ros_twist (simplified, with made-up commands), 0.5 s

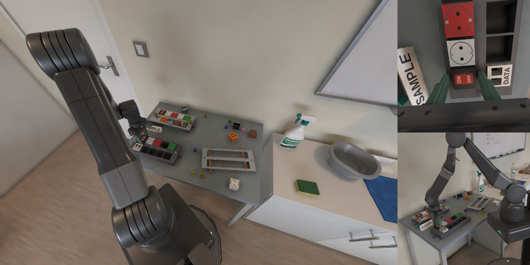R 506 -184 49, 0 0 -100, -49 87 0, 52. Base. Head -43 50. Camera -112 -54 737, 47 -44 -76, -69 -73 0

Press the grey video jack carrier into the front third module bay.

twist: {linear: {x: -0.001, y: -0.001, z: 0.015}, angular: {x: -0.01, y: -0.01, z: -0.01}}
gripper: {position: 0.052}
cmd_vel: {linear: {x: 0.000, y: 0.000}, angular: {z: 0.000}}
head: {pan: 0.00, tilt: 0.00}
